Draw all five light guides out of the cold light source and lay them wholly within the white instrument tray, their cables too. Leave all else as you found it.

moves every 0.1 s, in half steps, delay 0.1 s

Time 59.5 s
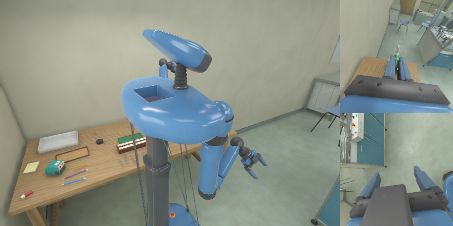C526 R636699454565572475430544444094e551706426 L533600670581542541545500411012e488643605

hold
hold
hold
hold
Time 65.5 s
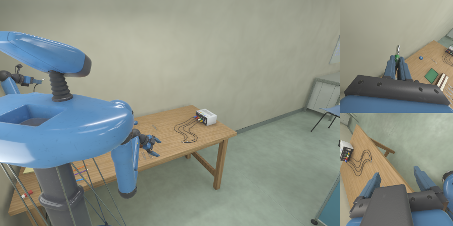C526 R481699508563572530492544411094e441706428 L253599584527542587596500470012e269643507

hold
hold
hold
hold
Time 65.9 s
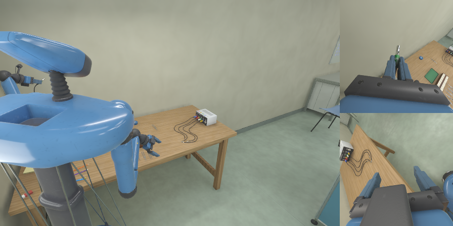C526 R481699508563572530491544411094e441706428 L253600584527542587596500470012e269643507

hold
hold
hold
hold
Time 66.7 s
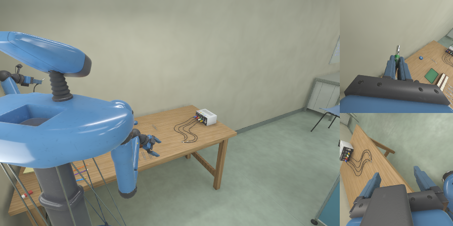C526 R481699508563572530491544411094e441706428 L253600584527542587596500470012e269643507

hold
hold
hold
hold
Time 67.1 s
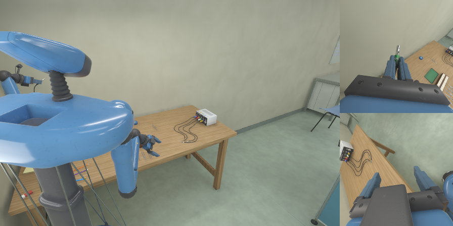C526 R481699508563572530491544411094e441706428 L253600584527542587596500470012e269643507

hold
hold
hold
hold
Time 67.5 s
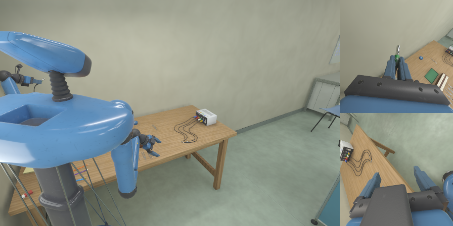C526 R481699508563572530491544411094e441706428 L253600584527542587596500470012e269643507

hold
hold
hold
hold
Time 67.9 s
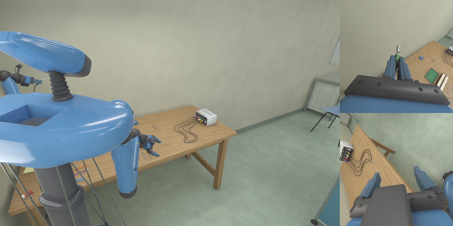C526 R481699508563572530491544411094e441706428 L253600584527542587596500470012e269643507

hold
hold
hold
hold
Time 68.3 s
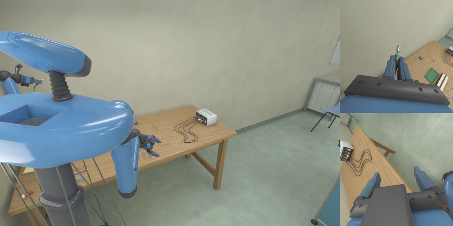C526 R481699508563572530491544411094e441706428 L253600584527542587596500470012e269643507

hold
hold
hold
hold
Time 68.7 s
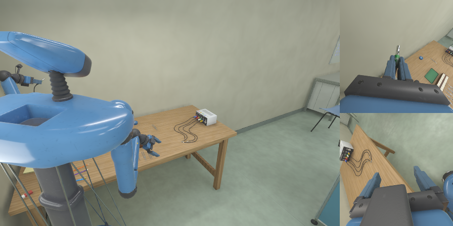C526 R481699508563572530491544411094e441706428 L253600584527542587596500470012e269643507

hold
hold
hold
hold
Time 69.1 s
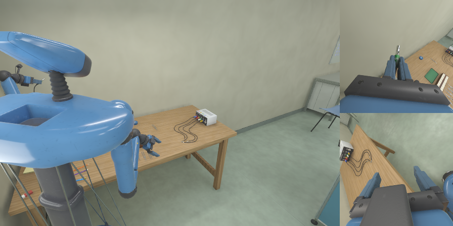C526 R481699508563572530491544411094e441706428 L253600584527542587596500470012e269643507

hold
hold
hold
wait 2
L498518506498498499500
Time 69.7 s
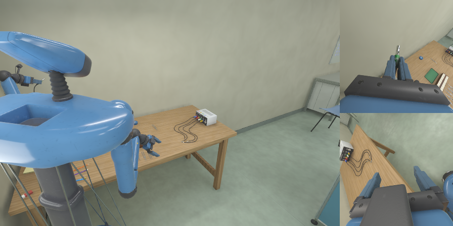C526 R481699508563572530491544411094e441706428 L253600584527542587596500470012e269643507

L495540512497494497500
L495558517497490497500
L496572520495488496500
L497586519497488495500
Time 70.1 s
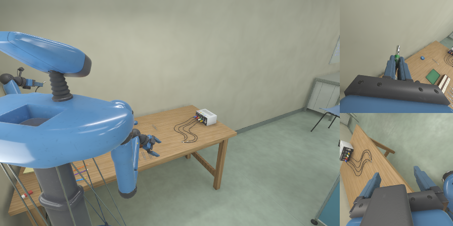C526 R481699508563572530491544411094e441706428 L252609587523543587597497476012e273652507

L500594518497486495500
L501598517494486495500
L501598517493486496500
L498598517493488499500
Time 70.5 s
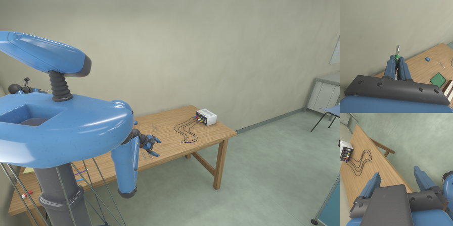C526 R481699508563572530491544411094e441706428 L252630591516546587599493486012e281666504

L493600517493488499500
L481598518493490502500
L472596520490492505500
L462592519488494508500
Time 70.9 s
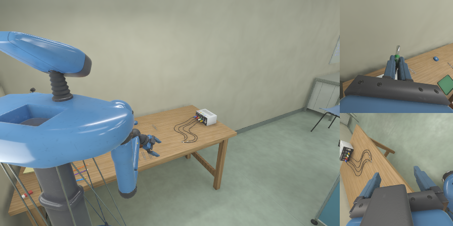C526 R481699508563572530491544411094e441706428 L249652595509551586600493494012e288674501

L454590519488494511500
L447588512488496511500
L445586502488496511500
L443584492488496511500
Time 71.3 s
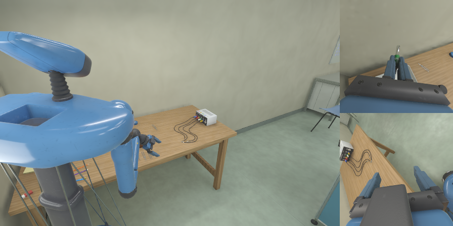C526 R481699508563572530491544411094e441706428 L240670599503558581600498497012e288674501

L447586485488498511500
L456588480486502509500
L469590478488504508500
L489594479490508505500
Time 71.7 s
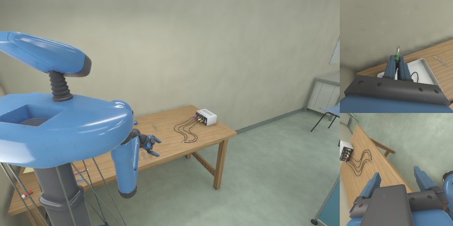C526 R481699508563572530491544411094e441706428 L228692596498566575600506497012e286675499

L512596481494514500500
L533590487495518496500
L548586491497520495500
L555584495497522495500
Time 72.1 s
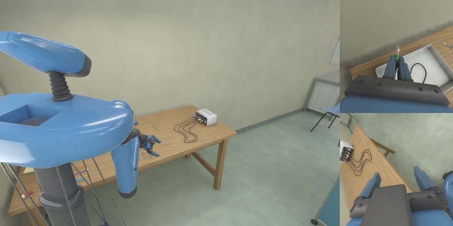C526 R481699508563572530491544411094e441706428 L232713592507570571599505486012e288678497

L552580501497520495500
L540574503497516495500
L527564503498512496500
L513548501
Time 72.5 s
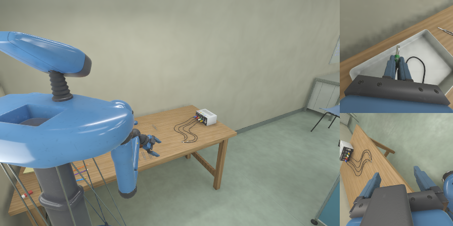C526 R481699508563572530491544411094e441706428 L241729593518571568596501473012e288678498

L504532498498502499500
L501516498
hold
hold
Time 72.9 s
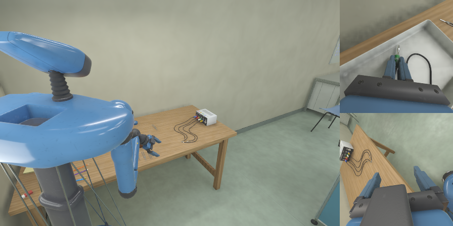C526 R481699508563572530492544411094e441706428 L243737593521571567595500470012e287675500

hold
L501500498
hold
L500500500500500500511
L500498500
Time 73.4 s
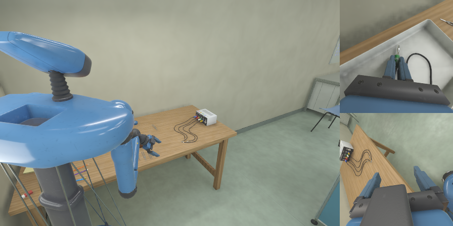C526 R481699508563572530491544411094e441706428 L243737593521571567595500470012e287675500

hold
hold
hold
hold
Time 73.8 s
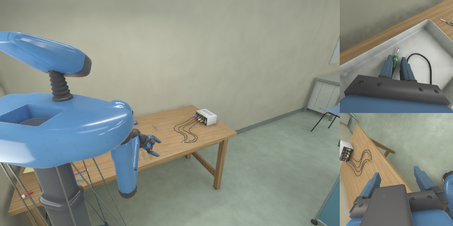C526 R481699508563572530491544411094e441706428 L243737593521571567595500470023e287675500

L501488498
L502470494
L511452494502502501503
L527440497
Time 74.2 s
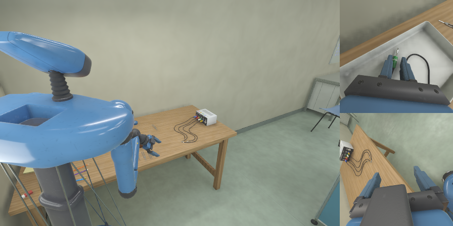C526 R481699508563572530491544411094e441706428 L243734592521571567595500470023e288677498

L546436508500504500500
L566436518500506497500
L580440527501508498500
L587448531500508500500
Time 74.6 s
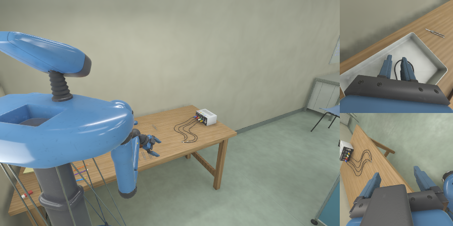C526 R481699508563572530491544411094e441706428 L255718594523571567594500467026e297684497

L589456535500508500500
L592464538500508500500
L595470538500510500500
L596474539501510498500
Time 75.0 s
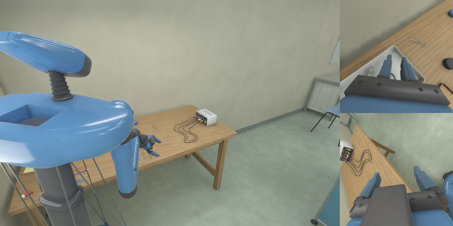C526 R481699508563572530491544411094e441706428 L275709603527571565592501461026e304685500

L595478541501508498500
L592482541500508500500
L585486537500508500500
L574492531500506500500
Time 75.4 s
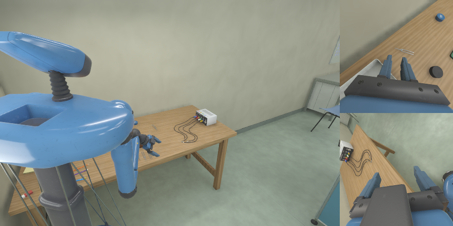C526 R481699508563572530491544411094e441706428 L295705612531571563590500455026e312684506

L561496524500504500500
L545498518501504498500
L528498511
L512500505
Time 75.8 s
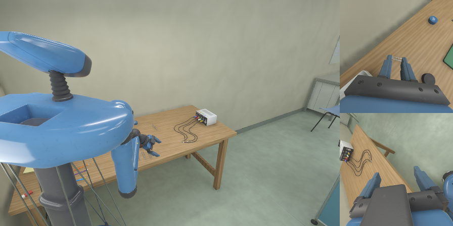C526 R481699508563572530491544411094e441706428 L308704617533570563588500453026e315684508

hold
hold
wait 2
L498498499
L497498497
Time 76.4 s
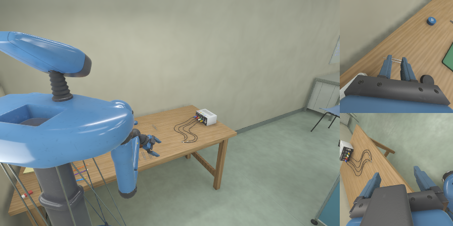C526 R481699508563572530491544411094e441706428 L308704617534570563588500453026e315684508

hold
L498500499
hold
hold
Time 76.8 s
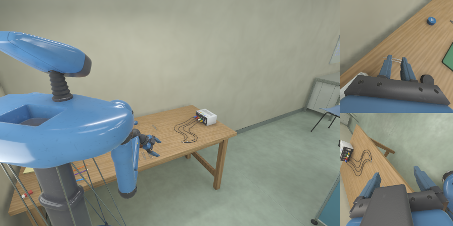C526 R481699508563572530491544411094e441706428 L308704617534570563588500453026e315684508

hold
B502498499
B505495496
B508492494
B511488491
B514484489
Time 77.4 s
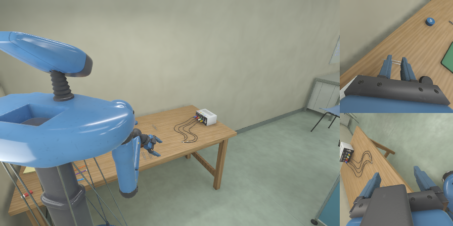C526 R485698509563572529490545411094e446706429 L313704620535570562587500451026e321684512

B517481487
B520479484
B523476481
B525473480
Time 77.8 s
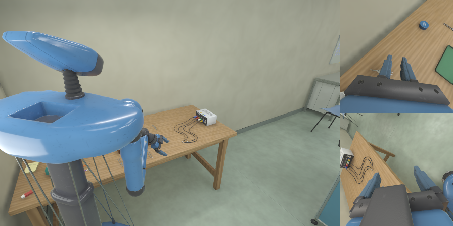C526 R499698510565572526486545412094e457706433 L333704629537570561585500447026e336684521

B527470479
B529467476
B531465474
B533463473
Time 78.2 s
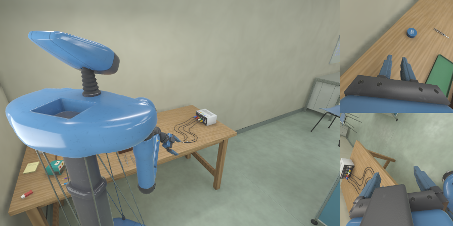C526 R521699511566572521480544413094e474706437 L363704641542570558581500442026e360684533

B535462472
B536461471
B536460471
B537458470
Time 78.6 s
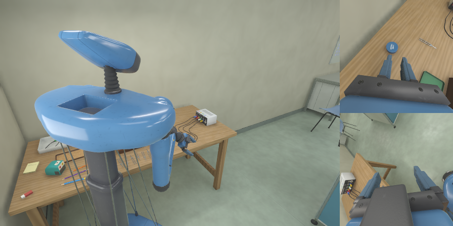C526 R545699510568572516474544414094e490706439 L398704652546570554577500436026e383684543

B538457469
B538457468
B538458469
B538458469
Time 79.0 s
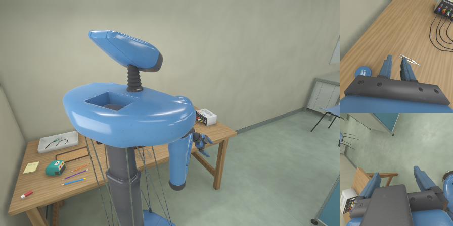C526 R575699506569572510466544417094e514706441 L442704661551570550570500429026e417684555

B537459470
B537459470
B536461471
B534462472
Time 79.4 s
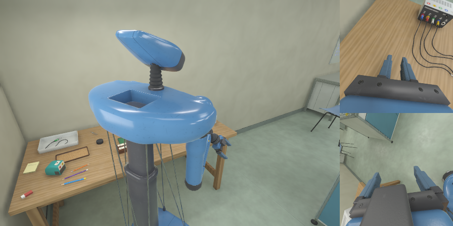C526 R604699500569572503458544421094e537706441 L485705667555570545563500422026e451684563

B532464474
B531466475
B529469477
B526471479
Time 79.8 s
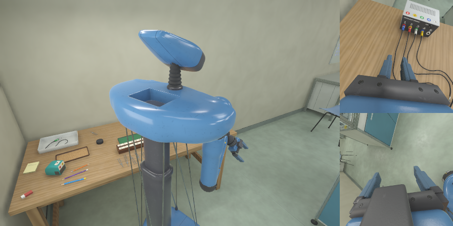C526 R629699492569572498452544425094e557706439 L525704668559570540557500418026e481684567

B524473481
B522476482
B519480485
B516483487
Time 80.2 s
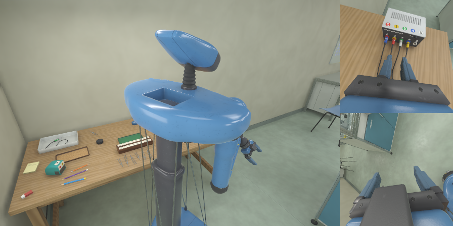C526 R647699485569572494447544428094e571706436 L553704667561570537551500414026e504684569

B513486490
B510489492
B507493495
B503496497
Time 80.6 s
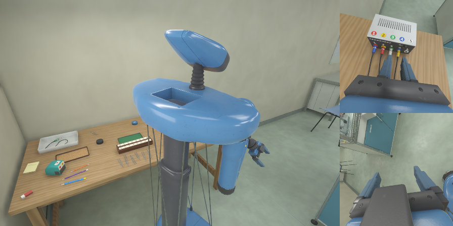C526 R656699480569572491445544429094e579706434 L569704665562570535549500413026e516684569

hold
hold
hold
hold
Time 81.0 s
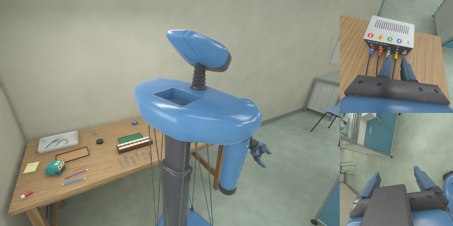C526 R657699479569572491444544430094e581706434 L571704665562570534548500412026e518684569

hold
L511518502
L517536505
L525550508
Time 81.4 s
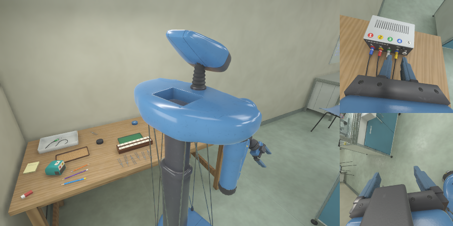C526 R657699480569572491444544430094e581706434 L572706665562570534548500412026e518684569

L530560511
L532566512
L530564511499500502500
L526556510
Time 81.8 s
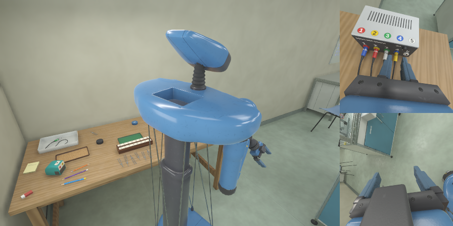C526 R657699480569572491444544430094e581706434 L578719667562570534548500412026e521682570

L520544510
L513532509
L510520506
hold
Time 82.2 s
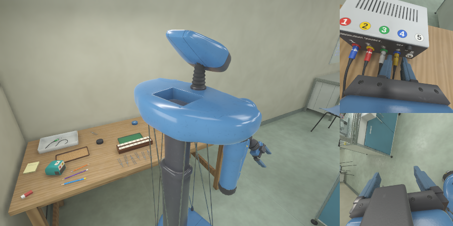C526 R657699480569572491444544430094e581706434 L583730670562571533548499412026e524678574

L500502500
hold
L500500500500500500474
hold
L500498500
hold
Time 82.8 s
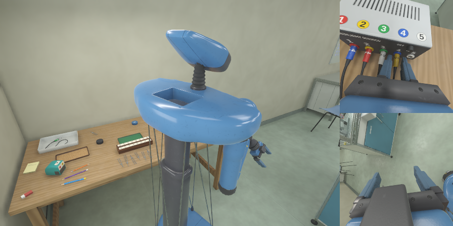C526 R657699480569572491444544430094e581706434 L584731670562571533548500412026e524678574

hold
hold
hold
hold
L485500492
